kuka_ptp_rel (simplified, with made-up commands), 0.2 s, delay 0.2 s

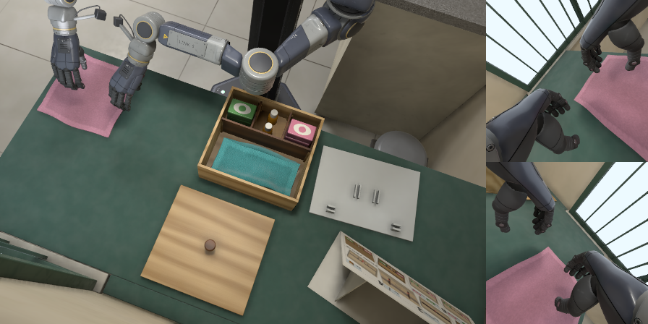R joints 100 80 -78 95 96 -68 -25, 412 -466 116, 2 0 -100, 96 29 2, 52, tips 15 13 124, 21 80 125, 4 80 125, -13 80 122, -28 83 110. L joints -36 89 -86 53 52 -78 69, 421 -311 116, 2 0 -100, -92 39 -2, 51, tips 15 -13 124, 21 -80 125, 4 -80 125, -13 -81 121, -27 -83 109. Torso joints 502. Base. Camera 896 139 1130, -36 -6 -93, -32 94 7

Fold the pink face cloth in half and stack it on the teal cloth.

R: PTP_REL {A1 0.16, A2 -1.81, A3 -0.42, A4 -4.64, A5 0.38, A6 -0.15, A7 -5.56}
R: GRIP(52.1)
L: PTP_REL {A1 -6.43, A2 -1.33, A3 -0.15, A4 -9.95, A5 -0.08, A6 3.51, A7 -1.88}
L: GRIP(51.8)
